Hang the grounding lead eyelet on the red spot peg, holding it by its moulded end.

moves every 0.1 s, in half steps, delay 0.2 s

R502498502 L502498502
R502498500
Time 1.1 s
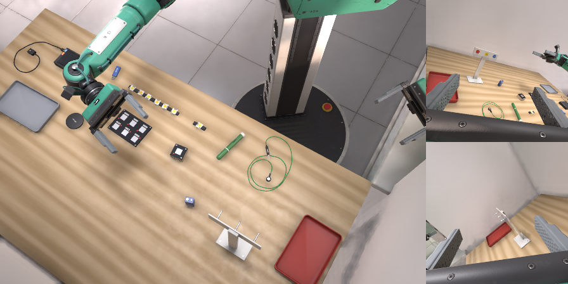C566 R443725358567507426431543441110e455724478 L605732366412507452452472583110e695731475

R504500496498502500500
R506500490496504500500e504502500
R509502484492508500500e502502502
R513504476490510500500e506504502
R515504469488514498500e510508500
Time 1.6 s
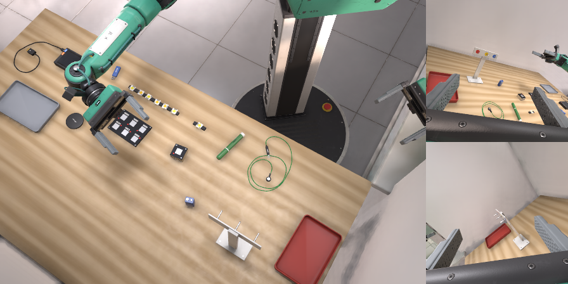C566 R444725356566505425430541442110e456724478 L605732366412508452452472583110e695731475

R517506465488518498500e512508502
R521512461488520500500e514510502
R523516459488524500500e514510502
R525520457490528500500e516512501
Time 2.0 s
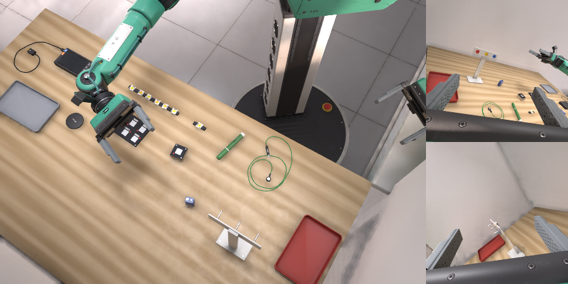C566 R448727349557498418424537447110e458726478 L605732366412508453452472583110e695731475

R525526457492530500500e518512501
R527534459496532502500e520512501
R531544463502534502500e522514501
R533552469506536502500e522514501 L500500502
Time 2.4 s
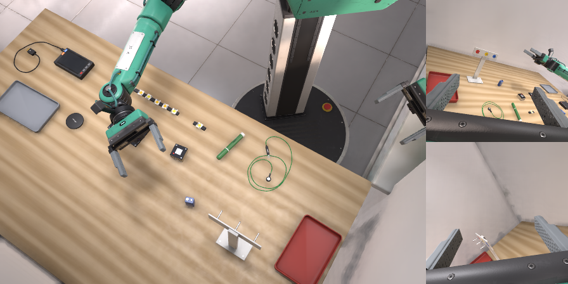C566 R453732339538491408414533462110e462729477 L605732366412507453452472583110e695731475

R539560475512534504500e522514501
R545570482520532505500e524514501
R554578492528530507500e524512501
R562584504534526507500e522512501
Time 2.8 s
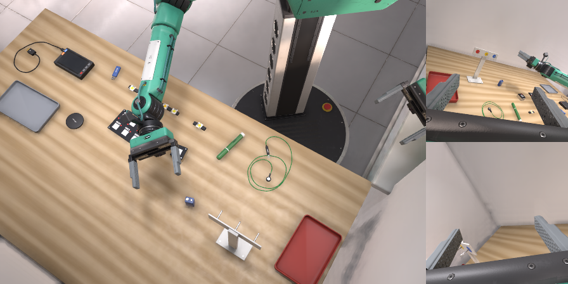C566 R460743332515496401407533484110e466732477 L605732366412507453452472583110e695732475

R571588516540520507500e520512499
R581592527544514508500e520510499
R589590539548508508500e520510497
R596586549550502508500e520510497
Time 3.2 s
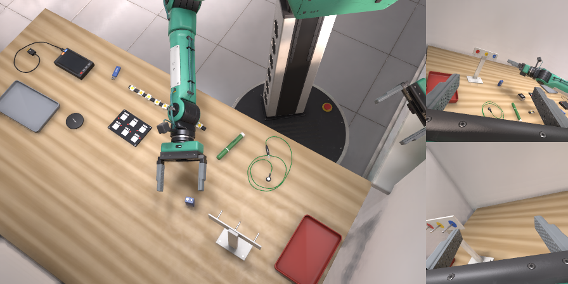C566 R473762332495521402405528511110e472735478 L605732366412507453452472583110e695732475

R600578561552494508500e516510497
R603568570552490508500e516508497
R603558576550484506500e516508495
R597548579548480506500e516506495
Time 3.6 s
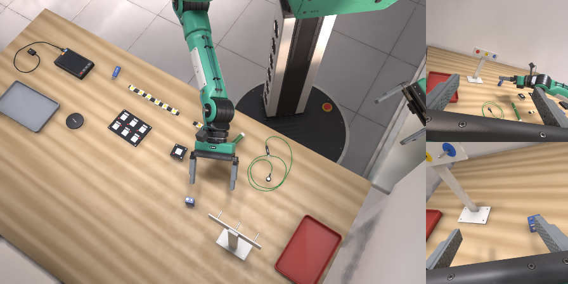C566 R497783345490559420403512521110e479738478 L605732366412507453452472583110e695732475

R591536579544478504500e514508496
R583526577540476503500e514508496
R575518573536476503500e512506496
R564510568532478503500e510504496
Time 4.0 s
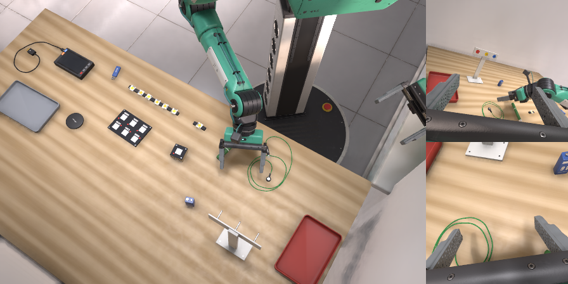C566 R516792360496581441401502511110e482739477 L605732366412507453452472583110e694731475

R552506560526480501500e510504496
R540504549522484499500e508504498
R529500537516488499500e506504498
R519498525510490500500e504502498
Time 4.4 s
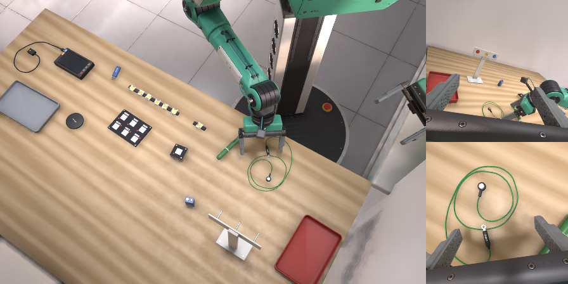C566 R531795375502593462400499493110e485740477 L605732366412507453452472583110e694731475

R508500514506494500500
R502500506
hold
R498498500
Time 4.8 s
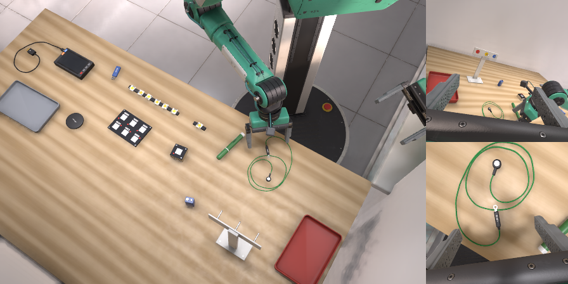C566 R536795381504596471401500486110e486741477 L605732366412507453453472583110e695732475

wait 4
R498498502
hold
hold
R500510498500500500460e494502490
R500520494500500500460e485504480
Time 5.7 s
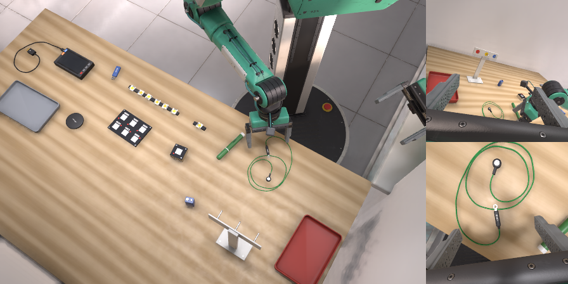C566 R535795381504596471401500486110e485741477 L605732366412507453452472583110e695732475

R500524492500500500460e481504477
R500524492500500500460e481504477
R500522494500500500460e481502479
R500522496500500500473e481502481
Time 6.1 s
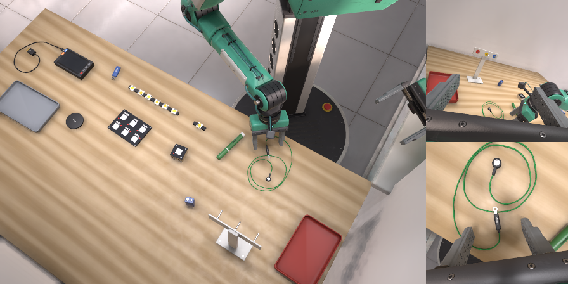C566 R536799380504596471401500486053e482742472 L605732366412507453452472583110e695732475

R498522498e481500483
R498518500e483500485
R498510500e490500490
hold
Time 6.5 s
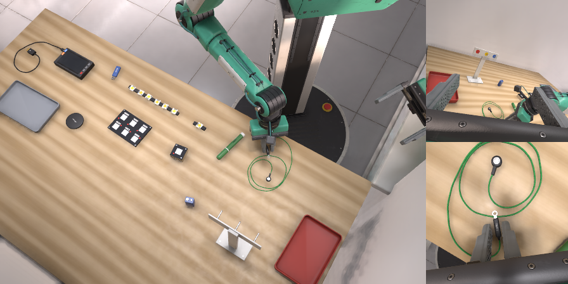C566 R535805379504596471401500486016e478742468 L605732366412507453452472583110e695731475

R500502502500500500484
hold
hold
hold
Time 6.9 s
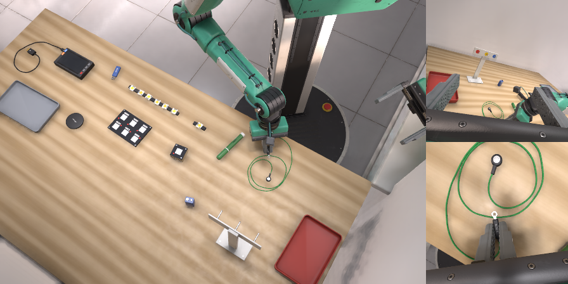C566 R536805379504596471401500486007e478742468 L605732366412507453452472583110e695732475

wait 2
R498482500494502502500
R498458500488504504500
R498444498480508505500
R498440492472512507500e519490541
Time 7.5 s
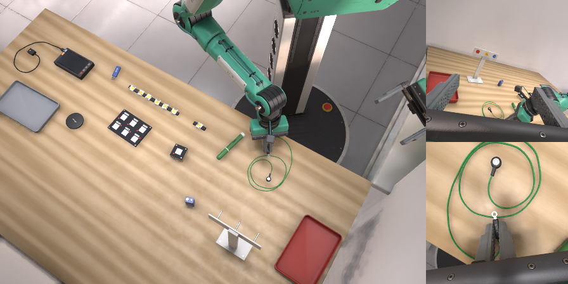C566 R536802379503595468401499487007e478742469 L605732366412507453453472583110e695732475

R497442482468514509500e529492541
R497446472468514509500e531496529
R495452460466514509500e531502517
R492460452466512509500e530508509
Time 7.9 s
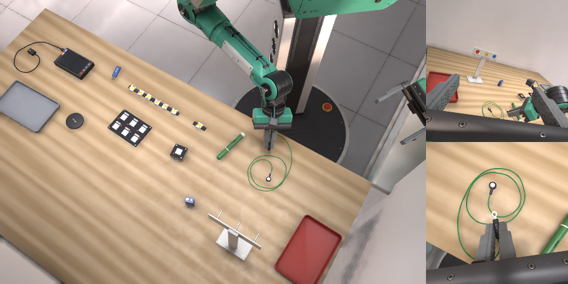C566 R535789376494586450400492497007e481740476 L605732366412507453453472583110e695731475

R492470448466512509500
R492476444468514509500
R492480442468514509500
R492482440466512507500
